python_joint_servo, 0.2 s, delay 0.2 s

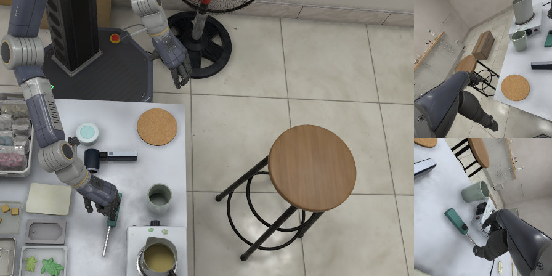R joints 58 41 -43 51 61 -50 -90, 580 -481 105, 30 -32 -90, 75 66 1, 30, tips 15 16 125, 15 78 126, 6 44 74, -10 40 66, -21 39 60. L joints -40 22 -13 93 -24 -91 48, 420 -81 201, 0 0 -100, -100 0 0, 96, tips 15 12 123, 21 -106 124, 4 -106 125, -13 -107 122, -28 -104 102. Torso joints 666. Camera 873 -707 1560, -15 38 -91, 72 68 16
right.servo_j([1.015, 0.709, -0.757, 0.882, 1.057, -0.872, -1.576])
right.gripper.move(0.030)
right.move_thumb(0.015, 0.016, 0.125)
right.move_index(0.015, 0.078, 0.126)
right.move_middle(0.006, 0.044, 0.074)
right.move_ring(-0.010, 0.040, 0.066)
right.move_little(-0.021, 0.039, 0.060)
left.servo_j([-0.705, 0.382, -0.232, 1.628, -0.422, -1.588, 0.841])
left.gripper.move(0.096)
left.move_thumb(0.015, 0.012, 0.123)
left.move_index(0.021, -0.106, 0.124)
left.move_middle(0.004, -0.106, 0.125)
left.move_ring(-0.013, -0.107, 0.122)
left.move_little(-0.028, -0.104, 0.102)
torso.move(0.666)

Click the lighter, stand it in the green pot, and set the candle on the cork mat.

right.servo_j([1.015, 0.710, -0.757, 0.883, 1.056, -0.873, -1.572])
right.move_thumb(0.015, 0.016, 0.124)
right.move_middle(0.006, 0.044, 0.075)
right.move_ring(-0.010, 0.040, 0.065)
right.move_little(-0.022, 0.040, 0.060)
left.servo_j([-0.708, 0.382, -0.226, 1.634, -0.423, -1.593, 0.836])
torso.move(0.622)
